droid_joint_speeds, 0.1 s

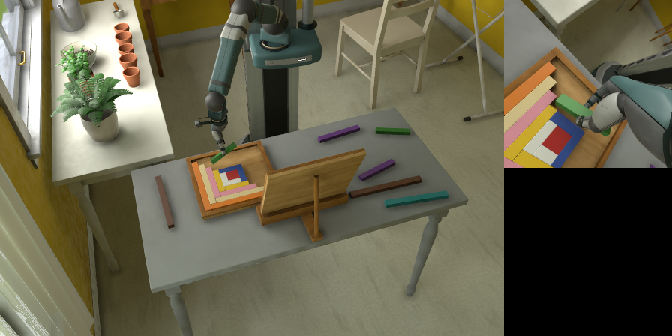R joints 31 49 84 52 138, 562 -291 849, 53 15 -83, -83 -12 -55, 10, tips 16 30 124, 16 63 126, 7 45 62. Torso joints 620. Base. Camera 1994 -272 2216, -69 4 -72, 12 99 -5

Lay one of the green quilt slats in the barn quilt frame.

[-0.01, 0.11, 0.05, -0.16, 0.01, 1.00, -0.010, -0.010, 0.000, -0.002, 0.010, 0.010, 0.000, 0.000, 0.000, 0.000, 0.000, 0.000, 0.00]
